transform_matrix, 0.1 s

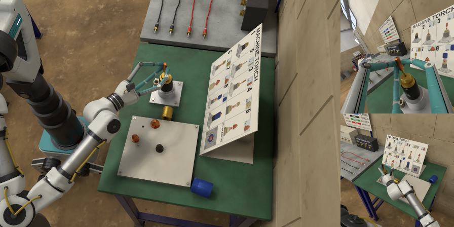R 536 37 1011, 62 78 -6, 44 -41 -80, 9, tips 0 -9 198, 17 9 199, -6 0 199. Camera 671 -635 1912, -8 47 -88, 99 13 -2
matrix: 0.646 0.441 0.624 0.536 -0.471 -0.413 0.779 0.037 0.601 -0.797 -0.059 1.011; gripper: 0.009; thumb: 0.000 -0.009 0.198; index: 0.017 0.009 0.199; middle: -0.006 0.000 0.199

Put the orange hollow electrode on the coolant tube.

matrix: 0.645 0.441 0.624 0.536 -0.471 -0.413 0.779 0.037 0.602 -0.797 -0.059 1.004; gripper: 0.000; thumb: 0.000 -0.005 0.197; index: 0.005 0.004 0.196; middle: 0.004 -0.003 0.195
